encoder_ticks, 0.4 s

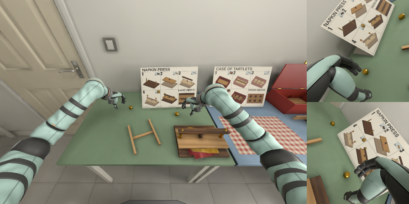R joints 46 44 -22 103 79 -97 46, 556 -197 142, -1 0 -100, 91 42 -1, 46, tips 13 10 104, 20 68 105, 6 69 105. L joints 53 44 -26 91 80 -90 38, 601 203 142, -1 -1 -100, -91 42 1, 46, tips 12 -10 105, 20 -69 105, 6 -69 105. Torso joints 239. Base. Head 0 34. Camera 151 0 571, 74 0 -67, 0 -100 0
2575,2549,1801,3224,2951,939,2572,46,13,10,104,20,68,105,6,69,105,2654,2551,1750,3080,2959,1023,2486,46,12,-10,105,20,-69,105,6,-69,105,239,0,0,2048,2049,2438

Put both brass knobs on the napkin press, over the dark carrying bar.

2633,2432,1750,3003,2805,1073,2474,46,13,10,104,20,69,105,6,69,105,2766,2396,1711,2723,2833,1200,2308,46,12,-10,105,20,-68,105,6,-69,105,239,0,0,2048,2049,2436
